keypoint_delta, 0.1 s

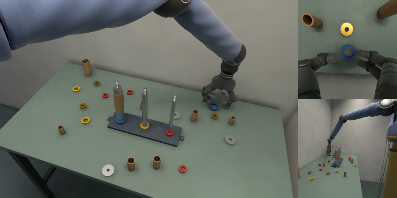R 369 819 798, -2 100 0, -95 -2 31, 54, tips 0 -38 163, 15 38 166, -15 38 165. Base. Camera 859, 2 71 71, 100 -2 0

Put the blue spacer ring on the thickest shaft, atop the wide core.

R500502499495501502504501499t500500500i500500500m500500500 B500500500
